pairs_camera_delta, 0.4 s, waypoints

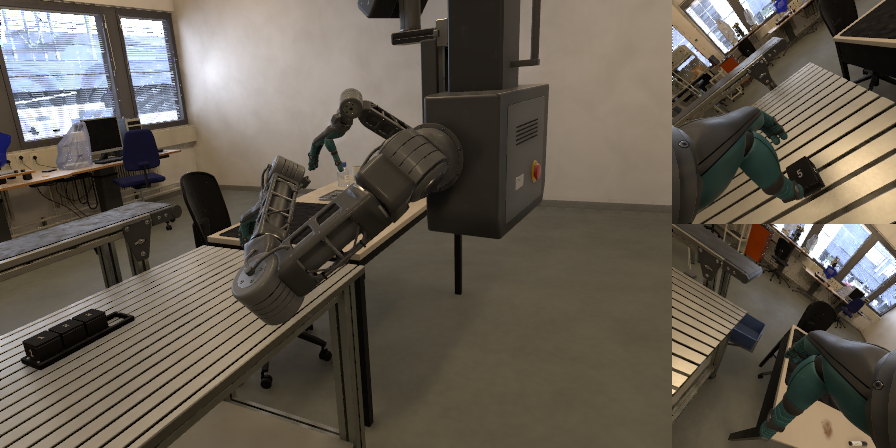R -33 -181 1572, 8 96 28, -81 -11 58, 96, tips 15 -12 123, 21 106 124, 4 106 125, -13 107 122. L -185 61 1246, 8 95 29, 87 8 -49, 72, tips 15 -3 125, 24 -91 126, 7 -90 126, -10 -40 66. Base. Camera 1376, -8 -96 -28

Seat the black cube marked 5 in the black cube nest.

R: position x=+0 y=+0 z=+0 | L: position x=+0 y=+60 z=+10 grip=+1 thumb thumb_x=+0 thumb_y=+0 thumb_z=+0 index index_x=+0 index_y=+0 index_z=+0 middle middle_x=+0 middle_y=+0 middle_z=+0 ring ring_x=+0 ring_y=+0 ring_z=+0 | base forward=+0 left=+0 turn_left=+0.0
